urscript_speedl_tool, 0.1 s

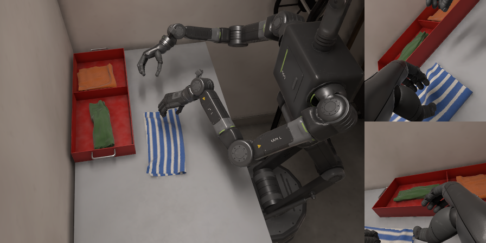R -137 1069 1108, -5 59 -81, -100 -8 0, 43, tips 15 18 124, 21 75 125, 4 76 125, -13 76 122, -27 78 110. L -43 1155 965, -11 99 1, 98 11 -14, 35, tips 15 -22 124, 21 -72 125, 4 -72 125, -13 -73 121, -28 -75 109. Base. Camera 1234, 0 79 62, 100 0 0

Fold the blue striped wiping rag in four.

speedl(in_tool([0.025, 0.003, -0.043, -0.08, 0.58, 0.10]), a=5) # right
rq_move(142) # right
set_thumb([0.000, 0.000, 0.000]) # right
set_index([0.000, 0.000, 0.000]) # right
set_middle([0.000, 0.000, 0.000]) # right
set_ring([0.000, 0.000, 0.000]) # right
set_little([0.000, 0.000, 0.000]) # right
speedl(in_tool([0.130, 0.022, 0.042, -0.06, 0.02, 0.13]), a=5) # left
rq_move(160) # left
set_thumb([0.000, 0.000, 0.000]) # left
set_index([0.000, 0.000, 0.000]) # left
set_middle([0.000, 0.000, 0.000]) # left
set_ring([0.000, 0.000, 0.000]) # left
set_little([0.000, 0.000, 0.000]) # left
set_base([0.000, 0.000, 0.00])
